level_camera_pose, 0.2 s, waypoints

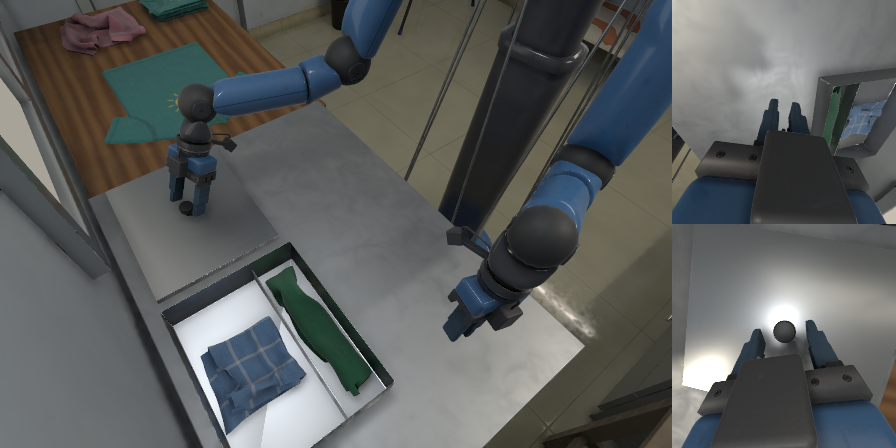R -314 684 547, -26 88 -39, -83 0 56, 60. L 209 599 231, -20 97 -14, -90 -24 -36, 18. Base. Camera 729, 2 81 58, 100 -2 0
R422671387474588461417500556060 L552650308480597486410476464018 B500500500

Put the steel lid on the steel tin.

R421674385474588461417500556060 L559650307483598487409479465018
